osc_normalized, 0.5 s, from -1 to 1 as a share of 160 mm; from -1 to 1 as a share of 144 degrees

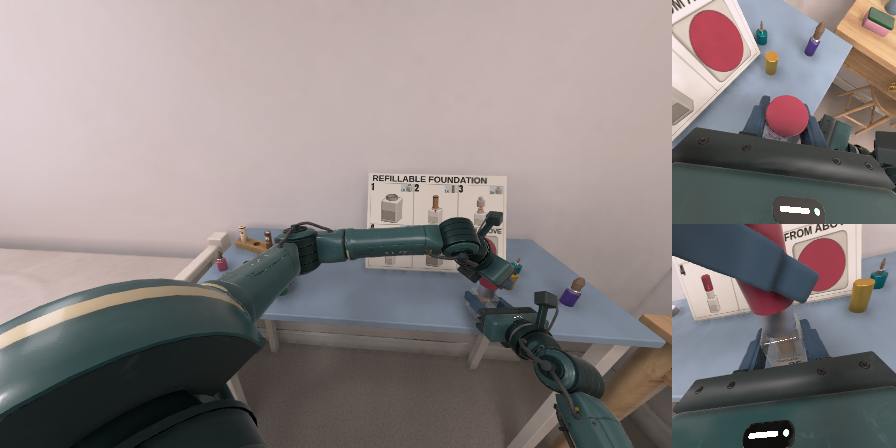R 633 95 798, 68 71 -21, 72 -69 0, 44. L 641 82 867, 69 -33 -64, -44 -90 0, 39. Base. Head 44 27. Camera 94 64 1212, 63 62 -46, 70 -71 0

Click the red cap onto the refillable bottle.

[0.000, 0.000, 0.000, 0.000, 0.000, 0.000, 0.63, 0.001, 0.003, -0.019, -0.001, -0.002, 0.000, 0.49, 0.000, 0.000, 0.000, 0.000, 0.000]
